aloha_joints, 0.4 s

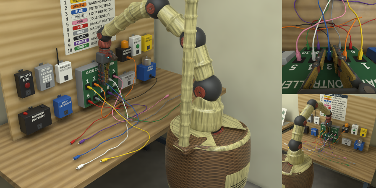R joints -11 24 25 74 0 52 -2, 699 126 938, 7 1 -100, -22 98 0, 23. Torso joints 163. Base. Camera -887 1087 1733, 71 -55 -43, -61 -79 0
[-0.184, 0.420, 0.439, 1.300, 0.002, 0.907, -0.036, 0.18, 0.163, 0.000, 0.000, 0.000]

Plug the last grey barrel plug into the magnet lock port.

[-0.157, 0.254, 0.479, 1.458, -0.001, 0.870, 0.051, 0.18, 0.163, 0.000, 0.000, 0.000]
